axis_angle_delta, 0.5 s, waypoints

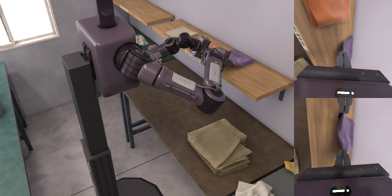R 674 -70 411, 83 20 -51, 50 12 86, 3. L 676 61 411, 83 -21 -51, 50 -12 86, 3. Base. Camera -272 -1061 1176, 33 73 -59, 89 -45 -7

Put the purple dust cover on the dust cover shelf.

right position: -3.2 0.0 -1.8; gripper: 0.0
left position: -3.1 0.0 -1.9; rotation: 0.39 0.86 0.32 0.1; gripper: 0.0
base: 0.0 0.0 0.0
